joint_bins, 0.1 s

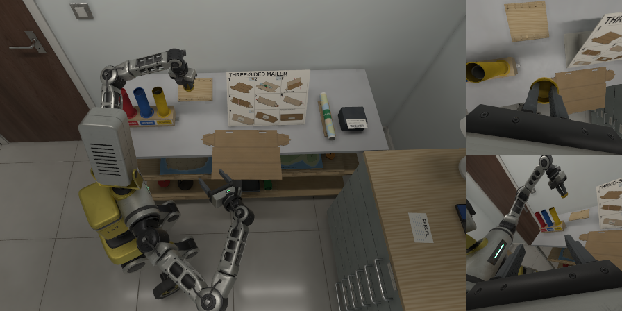R joints 111 75 -96 118 -10 56 -55, 339 -123 373, -9 97 -21, 97 4 -24, 80. L joints 132 58 -110 88 102 -99 68, 474 362 327, 19 7 -98, 65 -75 8, 21. Torso joints 337. Base. Camera 143 -641 1508, 24 43 -87, 87 -50 0

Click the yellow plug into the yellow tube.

128 128 128 129 128 127 128 185 128 128 128 128 128 128 128 55 128 128 128 138
